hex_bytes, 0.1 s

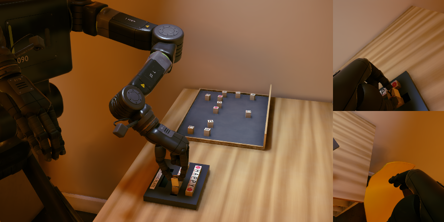R -252 375 694, 0 100 0, 81 0 -59, 96, tips 15 -12 123, 21 106 124, 4 106 125, -13 107 122, -28 104 102. L 25 555 846, 14 99 -4, -95 14 28, 6, tips 15 -31 124, 16 -58 125, 6 -45 63, -10 -42 56, -22 -41 51. Base. Camera 619, 0 41 91, 100 0 0

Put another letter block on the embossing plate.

8008008008008008000008008008008008008008008008008008008008008008008088057FD80A803806FFF800800800800800800800800800800800800800800800800800800
